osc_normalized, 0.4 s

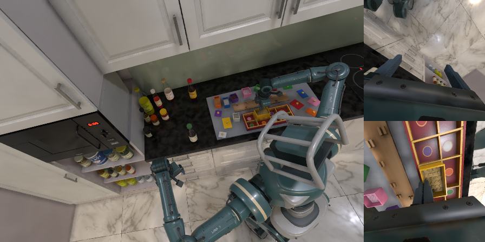R 402 -272 73, 0 1 -100, -88 47 1, 2. L 336 421 205, 0 0 -100, 0 100 0, 110. Base. Camera -18 378 1118, 55 -17 -82, -57 -80 -21

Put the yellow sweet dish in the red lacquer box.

[0.002, -0.001, -0.049, 0.000, 0.000, 0.000, 1.00, 0.000, 0.000, 0.000, 0.000, 0.000, 0.000, -1.00, 0.000, 0.000, 0.000]
